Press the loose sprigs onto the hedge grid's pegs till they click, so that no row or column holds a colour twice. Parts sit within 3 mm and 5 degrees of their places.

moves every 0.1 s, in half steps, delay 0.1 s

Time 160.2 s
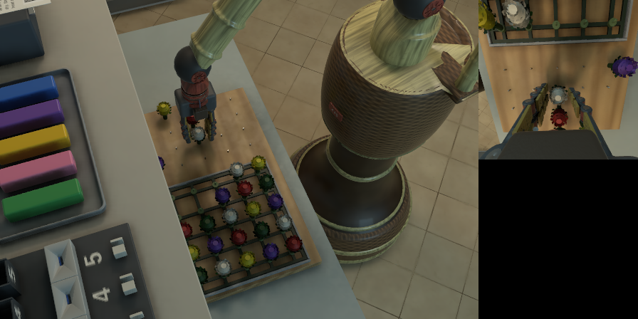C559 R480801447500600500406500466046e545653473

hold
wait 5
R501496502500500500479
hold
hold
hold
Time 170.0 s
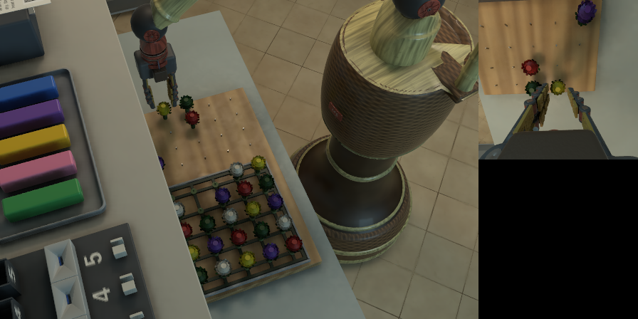C559 R455791468500600500406500466042e537656484

hold
hold
R502508499500500500504
R504520499
R504530499
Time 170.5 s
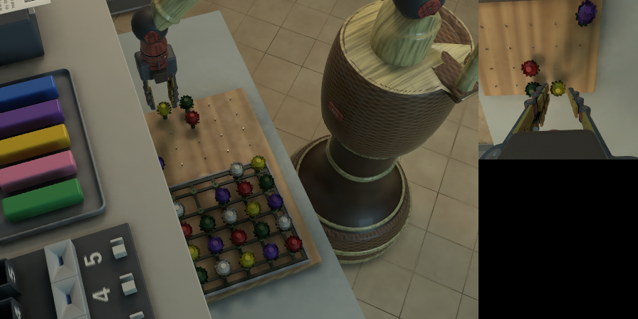C559 R455791467500600500406500466042e536656484

R504534499
R504532499
R502522500
R502508500
hold
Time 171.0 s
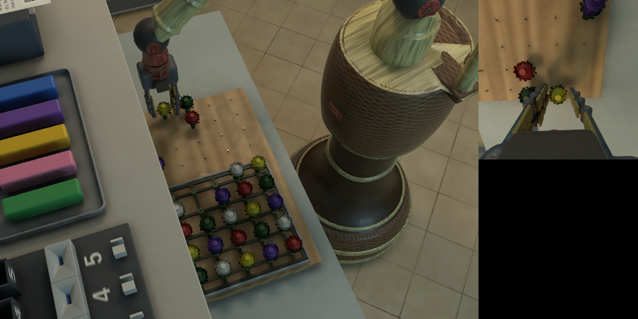C559 R456800467500600500406500466046e533661483

hold
hold
R502498500500500500479
hold
hold
hold
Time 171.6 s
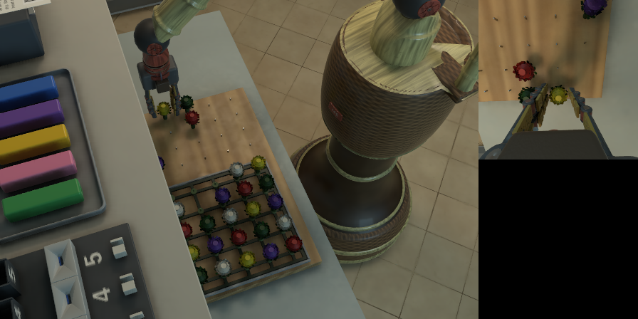C559 R456800467500600500406500466046e533661483

hold
hold
hold
hold
R502494499
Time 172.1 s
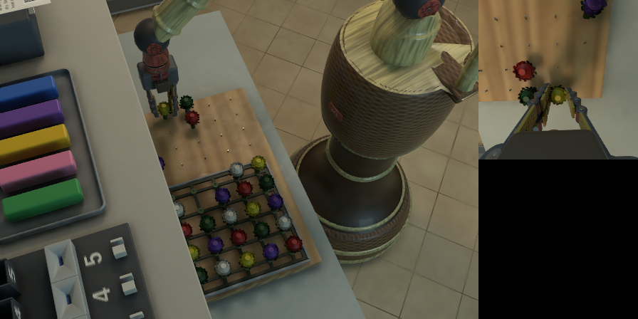C559 R456800467500600500406500466033e533661483

R502482499
R503468497
R511456478
R521454454
R529462429
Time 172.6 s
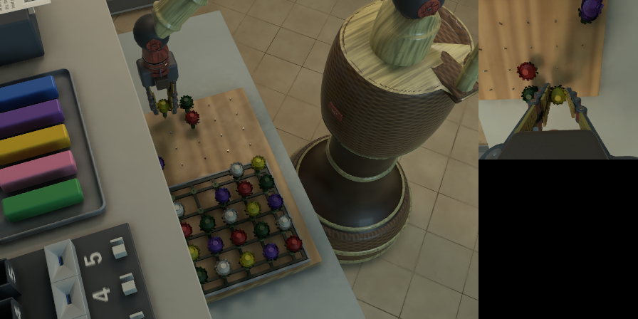C559 R456795466500600500406500466033e535658483

R533474413
R536484408
R536492408498500500500
R536496408
R538496408
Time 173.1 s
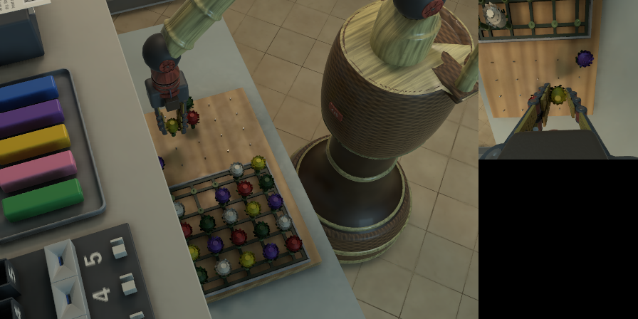C559 R464790446500600501406500466033e542655472

R538496408
R536496408
R536498408
R536498410
R536498410
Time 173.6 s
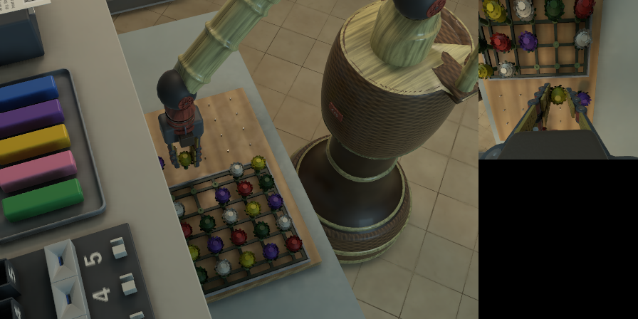C559 R474790419500600501406500466033e546656460

R535498412
R532500419
R526502434
R515508462
R506514491
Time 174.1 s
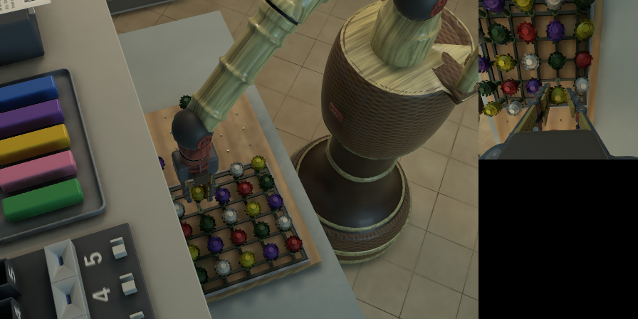C559 R482790396500600501406500466033e550659449

R501510504
hold
hold
hold
hold
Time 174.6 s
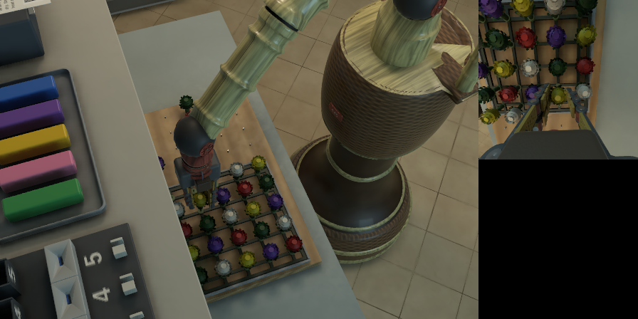C559 R483793395500600500406500466033e549661448

R500496502
R499496504
R499496506
hold
hold
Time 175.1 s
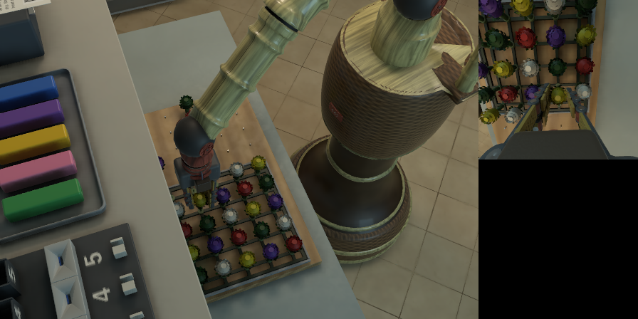C559 R482793395500600500406500466033e549661448

hold
R501500502
R501504502
R501510502
R501510502
R501506502
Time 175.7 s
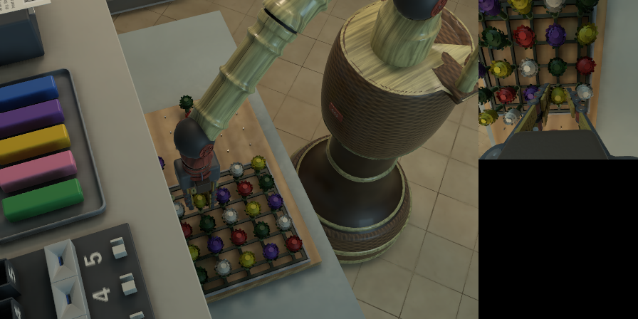C559 R482794395500600500406500466033e549662448

hold
hold
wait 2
R501508502
R501518502
R501518502
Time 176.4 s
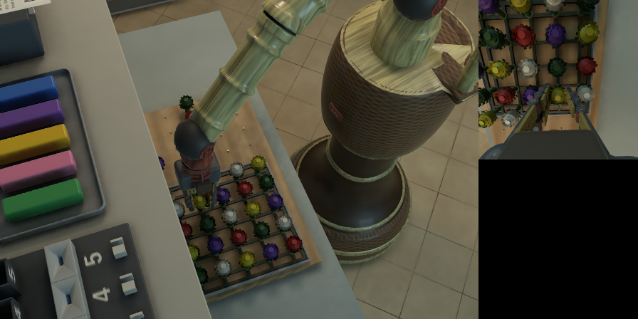C559 R482796395500600500406500466033e548663447

R501512502
R501500504
R501490504
R501488504
hold
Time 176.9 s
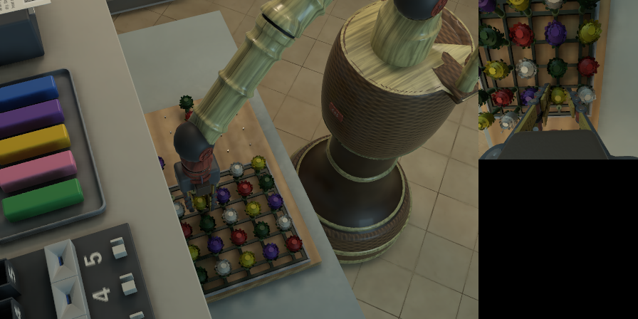C559 R482797395501600500406501466033e548664447

hold
R501490502
hold
hold
hold
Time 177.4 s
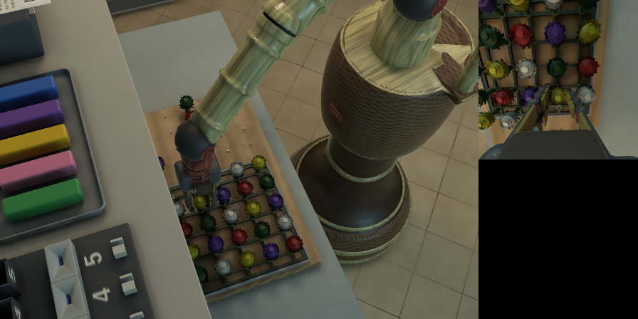C559 R483797395500600500406500466033e548663447

R500494502500500498510
R500494502500500500509
R499496504
R501496504
hold
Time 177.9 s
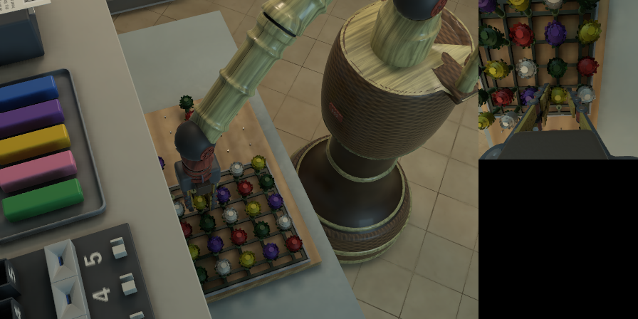C559 R482797395500600500406500466037e548663447

hold
R501496502
R501484502
R501466502
R499444504
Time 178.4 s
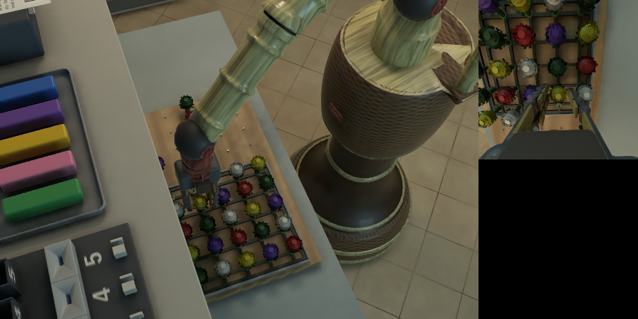C559 R482795395500600500406500466042e548662447

R493432513
R467446535
R442472562
R426492577
R424498578
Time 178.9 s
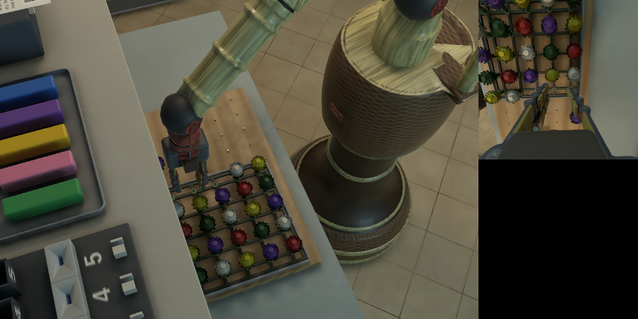C559 R474783404500600500406500466042e548657453

R428504579
R430508576
R441516564
R453524549
R475526529
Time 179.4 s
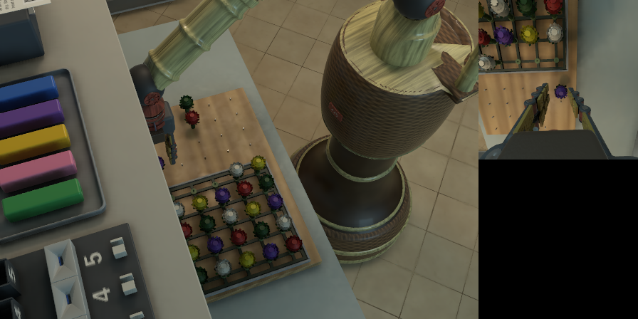C559 R456787422500600500406500466042e538662461

R491520510
R502508500
hold
hold
hold
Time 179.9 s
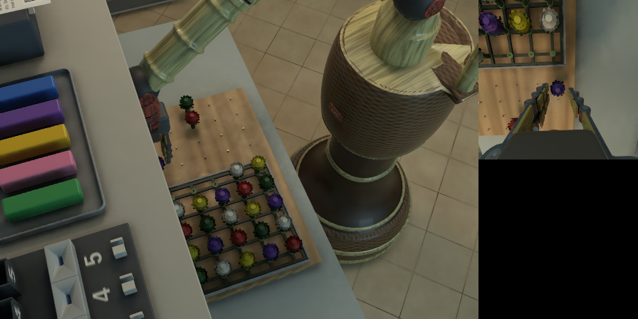C559 R454791424500600500406500466042e535665462

R501508502500500500504
R501520502
R503532503
R501534502
R503532503
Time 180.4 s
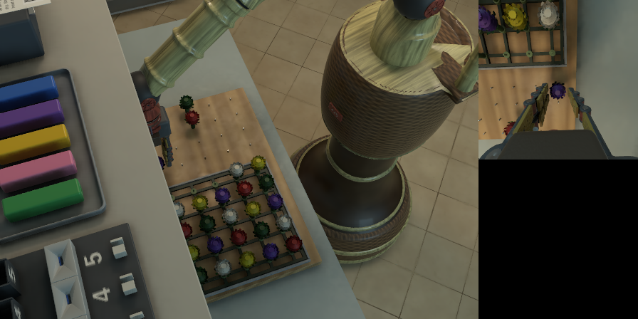C559 R454796424500600500406500466046e534667462

R501522502
R502510500
hold
hold
hold
R501498502500500500479
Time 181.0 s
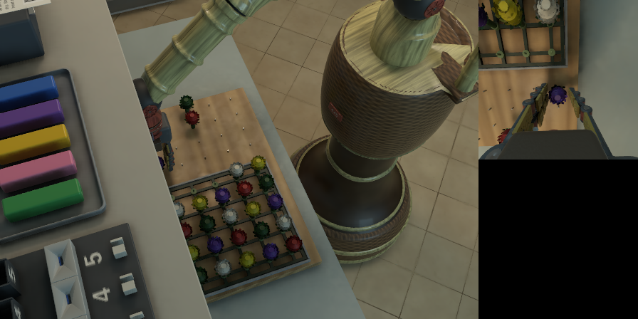C559 R454800424500600500406500466046e532670461

hold
hold
hold
hold
hold
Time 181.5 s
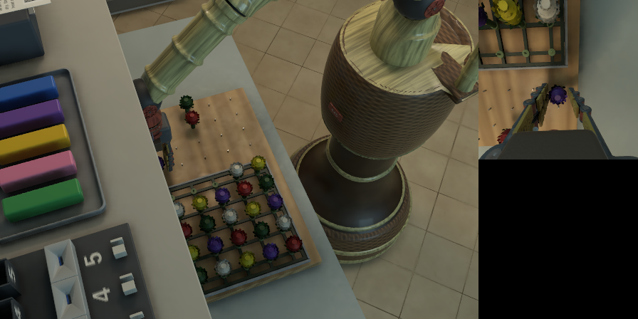C559 R454801424500600500406500466041e532670461

hold
hold
hold
hold
R501488502
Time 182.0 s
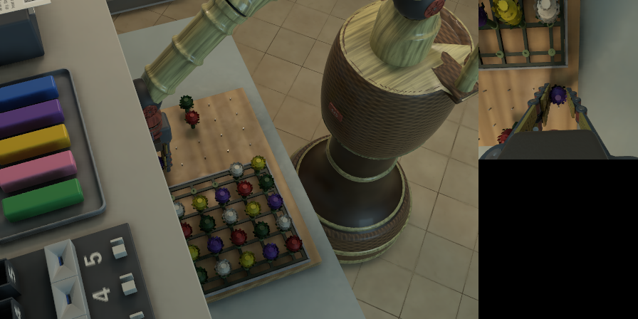C559 R454801424500600500406500466033e532670461

R501476502500500500490
R506462491
R517452471
R529454449
R537466433
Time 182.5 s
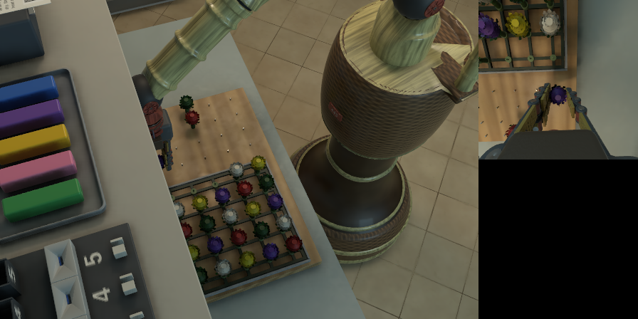C559 R456793420500600500406500466033e535667460

R537484431
R534496434
R526506453
R513512479
R502512499
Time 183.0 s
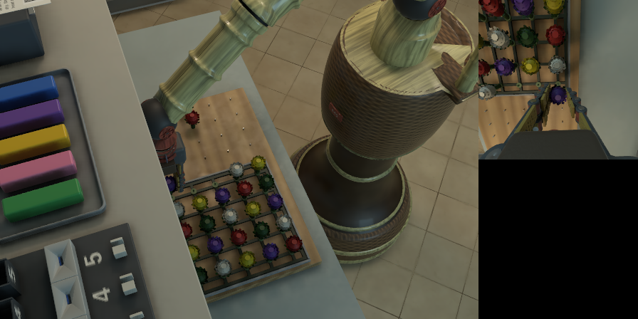C559 R464791404500600501406500466033e540666452

hold
hold
hold
hold
R501500502
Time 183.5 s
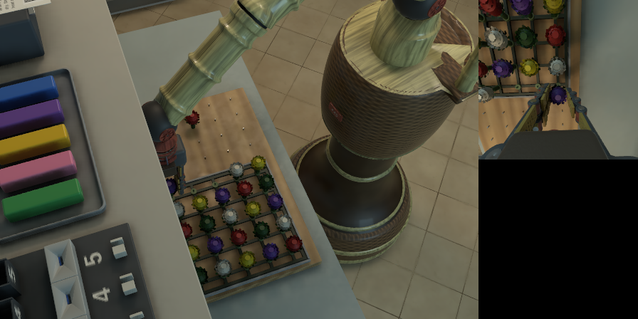C559 R464793404500600500406500466033e539667452

R501506502
R501510502
R500510502
hold
R501500502
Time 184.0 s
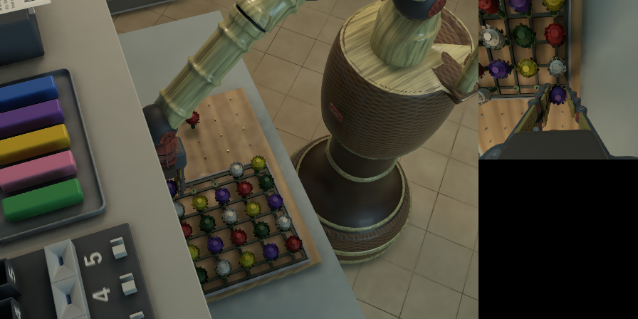C559 R464796404500600500406500466033e539668451

hold
hold
R501508502
R501518502
R501518502
R501512502
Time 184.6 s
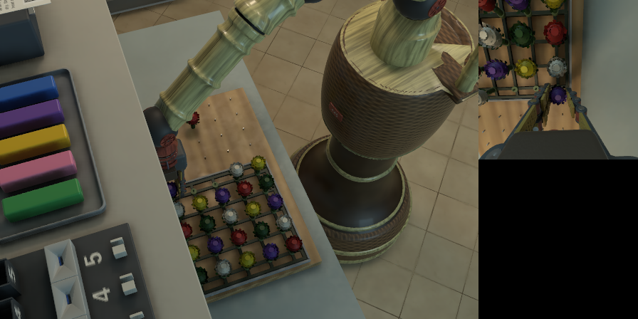C559 R464797404500600500406500466033e538670451

R501502502
R501490502
R501488502
hold
hold
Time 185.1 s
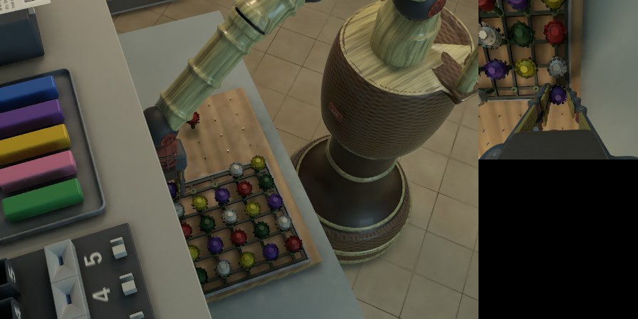C559 R464797404499600500406500466033e538669451

hold
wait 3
R501494502499500498510
R501496502499500498509
hold
hold
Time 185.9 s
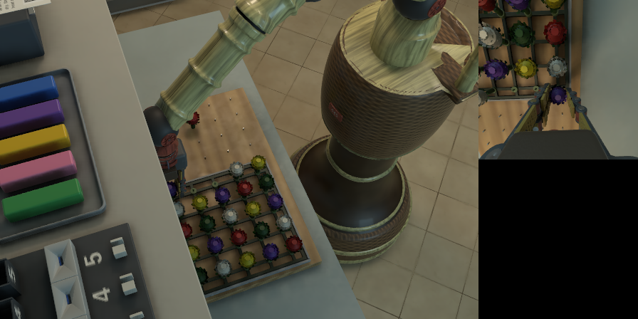C559 R464797404499600500406500466033e539669451

hold
hold
R501498504
hold
R501490502
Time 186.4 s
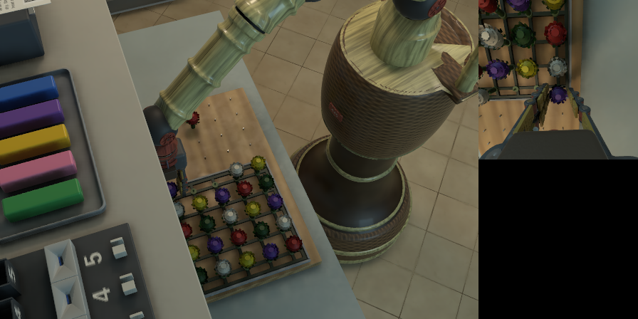C559 R464797404500600500406500466042e538669451

R501476502
R501454504
R502434507
R506436528
R514458563
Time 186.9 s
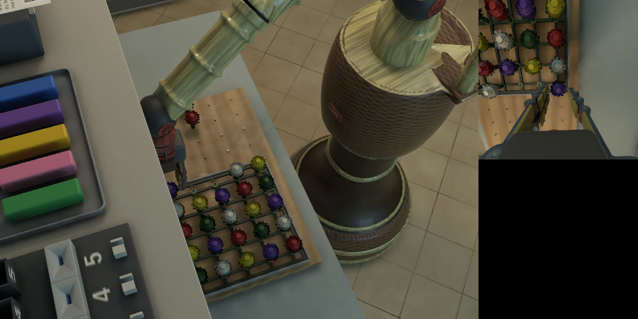C559 R464787404500600500406500466042e540665453

R518482589
R518492595
R520496595
R520498595
R520498595
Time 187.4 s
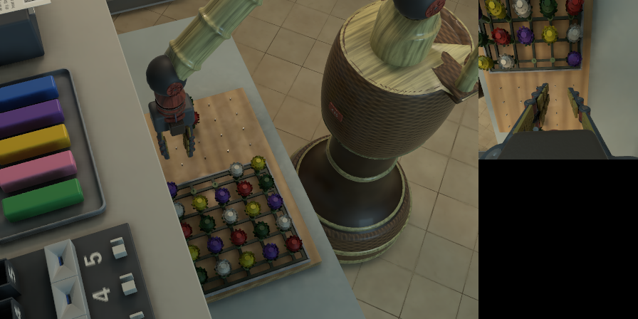C559 R468783427500600499406500466042e545654464

R520498595
R520500595
R520504595
R518512589
R515522574
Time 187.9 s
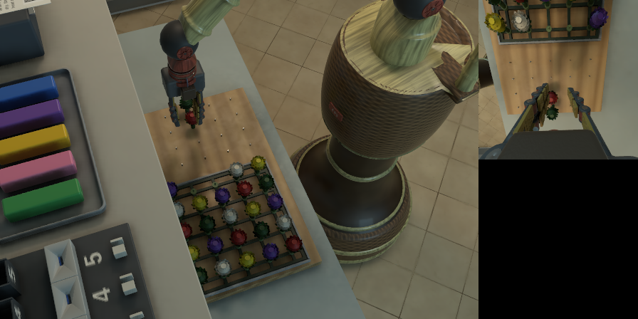C559 R473784449500600499406500466042e549647477

R513526550
R507524522
R505516505
hold
hold
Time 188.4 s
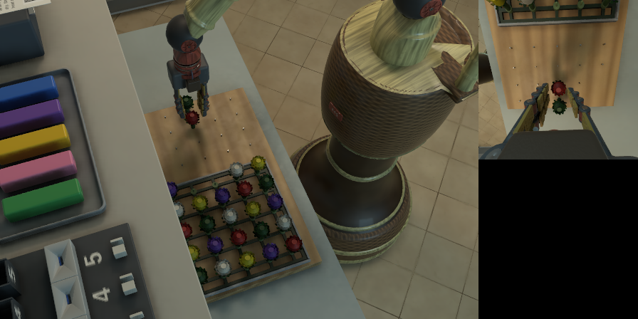C559 R475791460501600500406500466042e548648481

hold
hold
hold
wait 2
R502498499
hold
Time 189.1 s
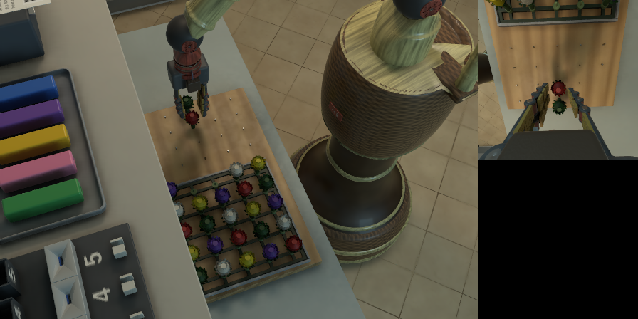C559 R475791460500600500406500466042e548648481

hold
hold
R501506502500500500505
R500518502
R502530500
R502536500
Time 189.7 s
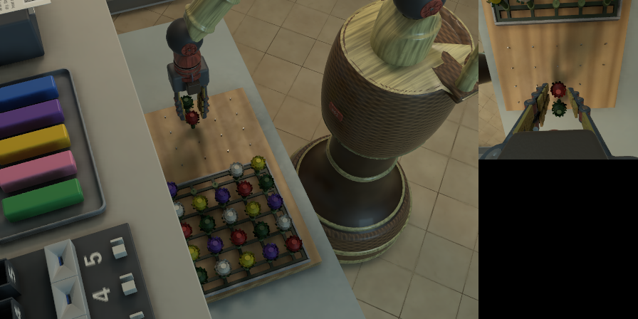C559 R475793460500600500406500466042e547649481

R502532500
R502522500
R504510501
hold
hold
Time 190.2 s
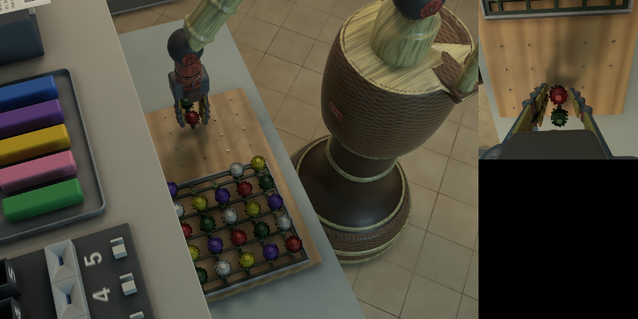C559 R475801460501600500406501466047e543654480

hold
R500498500500500502478
hold
hold
hold
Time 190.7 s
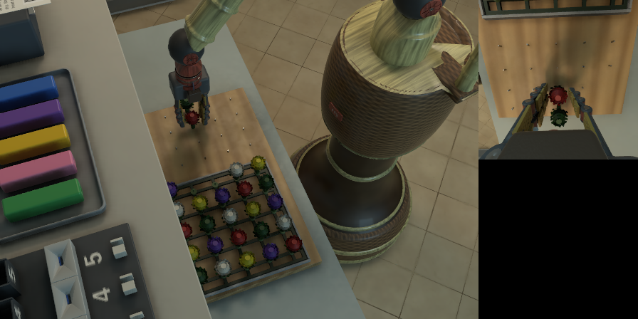C559 R475801460500600500406500466046e543654480

hold
hold
hold
hold
R501494502
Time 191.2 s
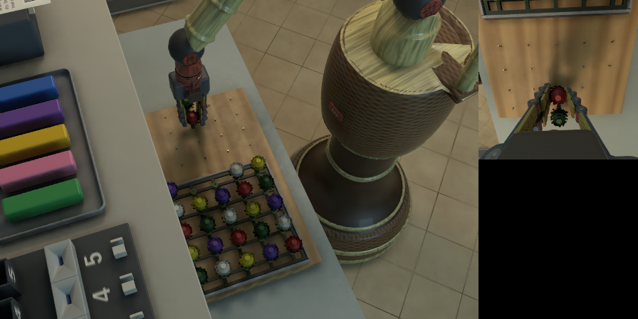C559 R475801460500600500406500466033e543653480

R501482502
R503468497
R504458476
R505454452
R505462429
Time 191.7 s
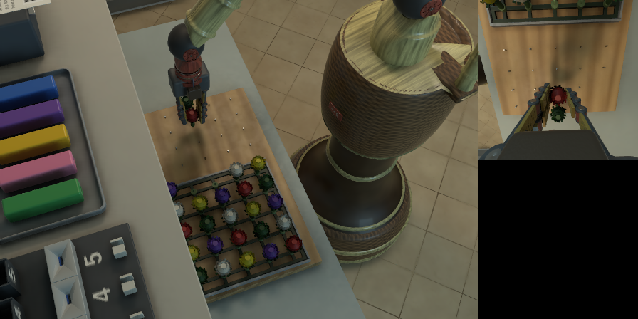C559 R475795458499600500406499466033e546651479

R505474417
R504486413
R506492413
R506494413498500500500
R506496413
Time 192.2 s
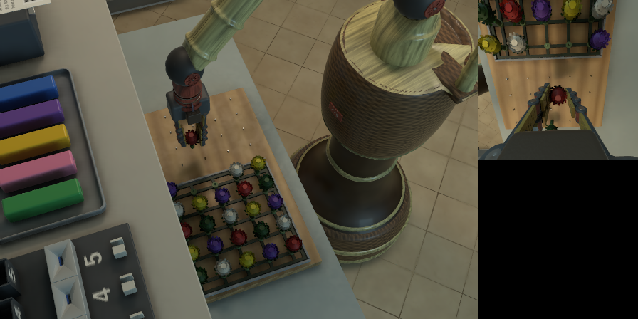C559 R476790435500600501406500466033e548651470

R504496413
R506500415
R504502421498500500490
R504504431
R503510460
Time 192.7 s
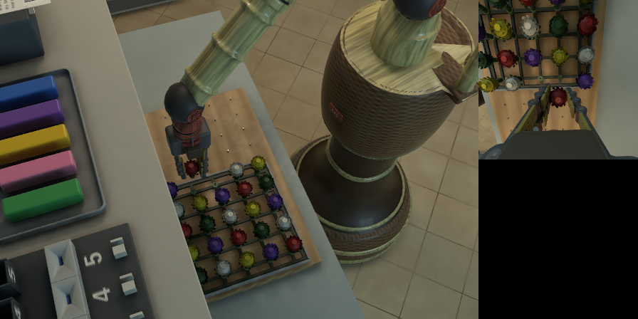C559 R477790414500600501406500466033e548656458

R503512488
R501508504
hold
hold
hold
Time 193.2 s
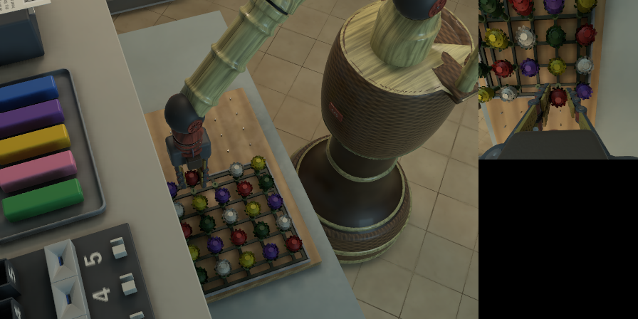C559 R477793409500600500406500466033e547659455

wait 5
R501496504
hold
R501496504
hold
hold
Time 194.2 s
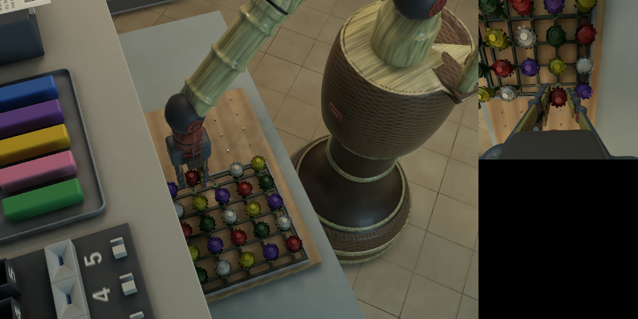C559 R477793409500600500406500466033e547659455

R500500502
R500504502
R500510502
R500510502
R501506502
hold
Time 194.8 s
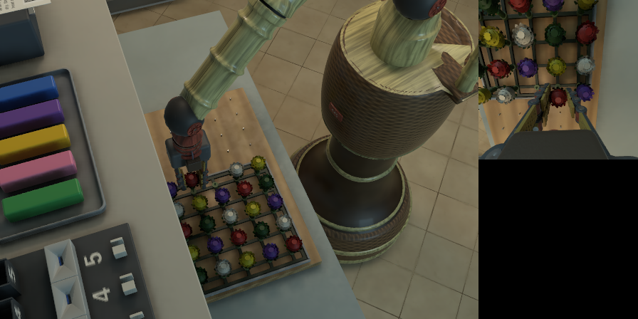C559 R477795409500600500406500466033e546660454

hold
hold
R501508502
R500520502
R501522502
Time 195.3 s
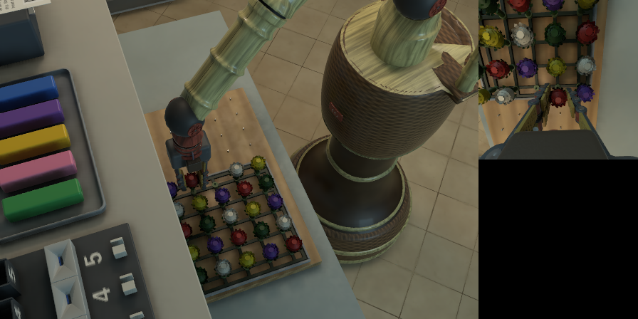C559 R477796409500600500406500466033e546661454

R501524502
R501514502
R501504502
R501500504
hold
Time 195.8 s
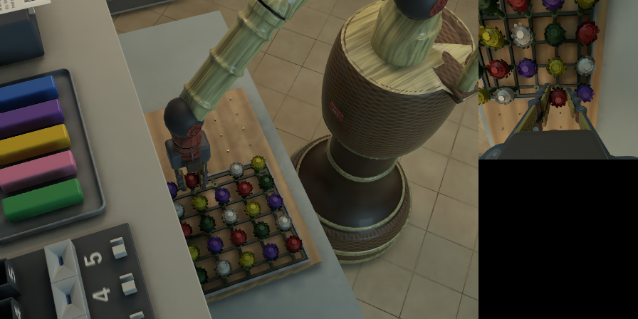C559 R477796409501600500406501466033e545661454

hold
hold
hold
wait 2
R501494502
R501490502
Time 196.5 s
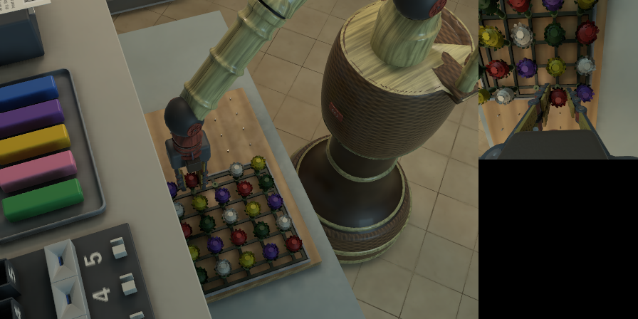C559 R477796409500600500406500466033e545661454

R502488500
R504492499
R504498499
R502502500
R500506502
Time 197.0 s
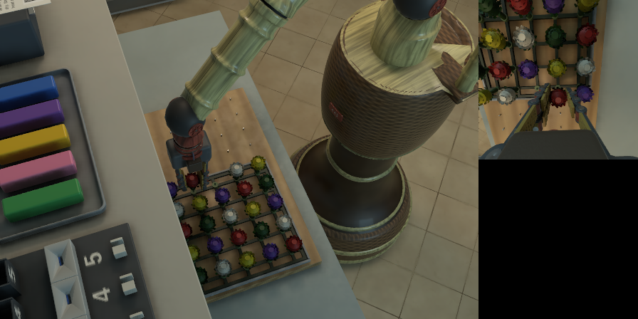C559 R478795408500600500406500466033e546660454

R499506504
R501504504
hold
hold
hold
